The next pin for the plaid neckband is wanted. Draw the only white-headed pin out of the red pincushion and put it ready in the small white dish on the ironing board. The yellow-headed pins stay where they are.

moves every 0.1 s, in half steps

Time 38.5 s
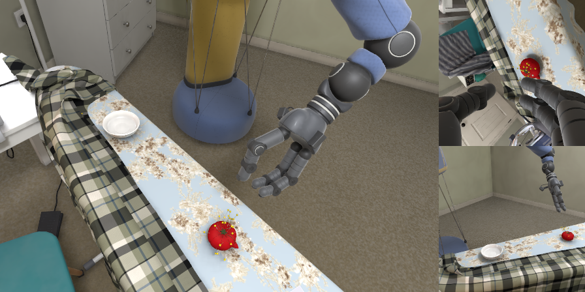C547 R542615334445569453576564505038t500463677i515523678m485523678e519491427

R499518478485504513500t500513500i500495500m500495500
R497518479485506513500t500513500i500494500m500494500
R498516479485504513500t500513500
R502516481486504511500t500503499i500496499m500496499
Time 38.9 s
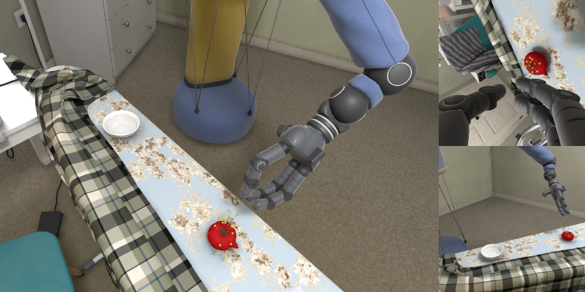C547 R541619328436557448569572494011t500481677i515514678m485514678e530502428

R499512482487504509500t500512495i500489496m500489496
R500512487490502508500t500503499i500498499m500498499
R500506491492502507500t500510497i500494498m500494498e521556507
R499502497t500498503i500505502m500505502e512546503
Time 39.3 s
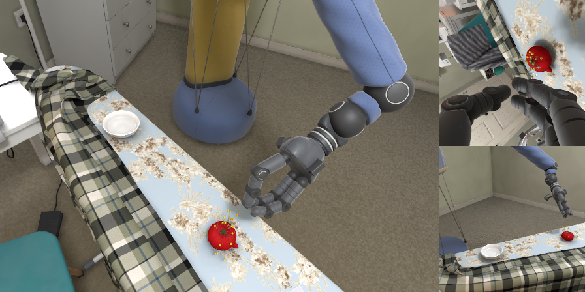C547 R541622325432550446565575488000t500488674i515508676m485508676e537511430

R497500501497500503500t500501500i500500501m500500501
Rt500497502i500505502m500505502
hold
hold
hold
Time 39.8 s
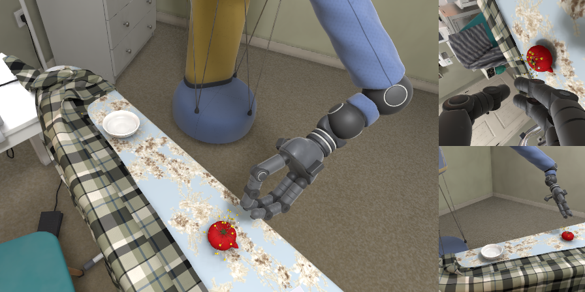C547 R541622325432549445564576487005t500486676i515513678m485513678e537513430

hold
R498494504
hold
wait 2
R502504505
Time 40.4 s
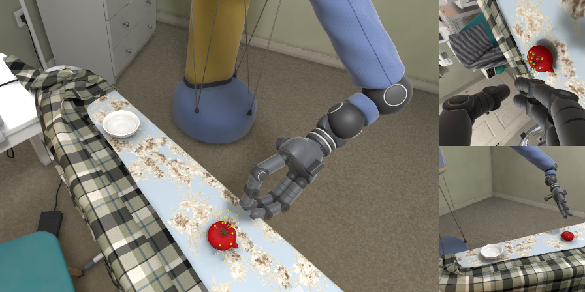C547 R541622325432549445564576487005t500486676i515513678m485513678e537513430

R504514506
R508532506
R508544506e514564508
R506552505e511574509
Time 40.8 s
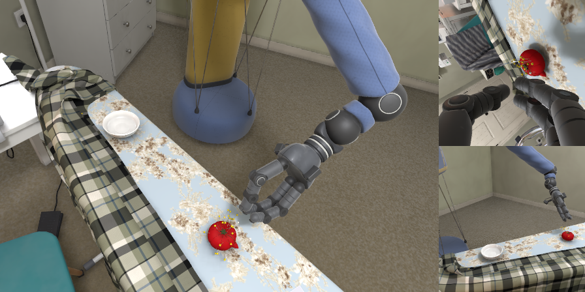C547 R542629326432549446564576487005t500486676i515513678m485513678e538519431

R504548502e512566512
R498536499e513554510
R495524498e503544508
R492512494e496536505
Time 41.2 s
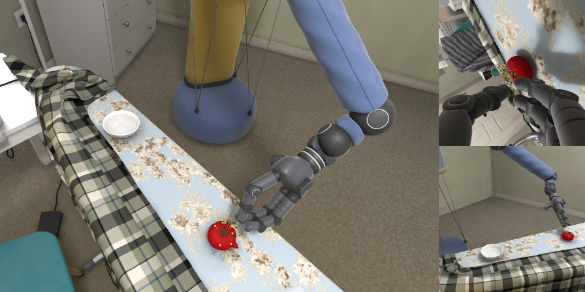C547 R542638325432548446564576487005t500486676i515513678m485513678e539529432

R489506495e497530503
R491502496e497526503
R495500498e497524503
hold
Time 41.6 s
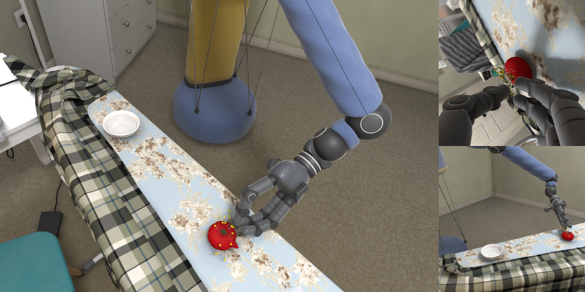C547 R540640323432549445564576487005t500486676i515513678m485513678e537532432

hold
hold
hold
Rt500504500i500495500m500495500
hold
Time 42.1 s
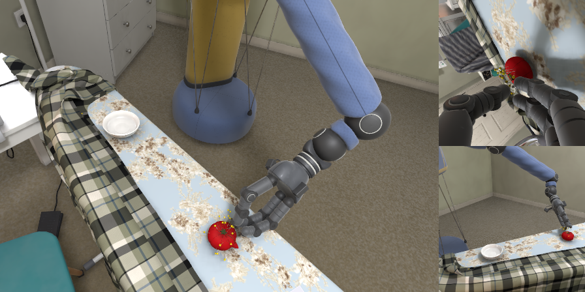C547 R540640323432549445564576487001t500487676i515511678m485511678e537532432

Rt500504500i500495500m500495500
Rt500501500i500499500m500499500
R500494504t500503499i500497499m500497499
R499490506t500504498i500496498
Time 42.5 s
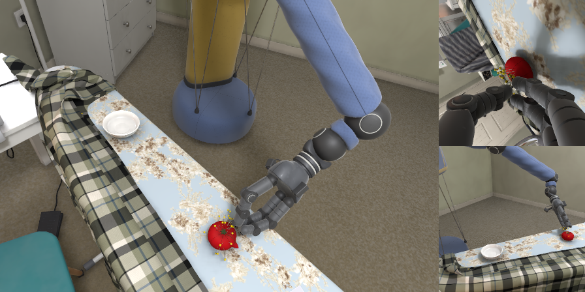C547 R540639323432549445564576487000t500490676i515509678m485508678e536532432

R500486509m500497498
R502482510t500503499m500498499
R504480511
R504476511
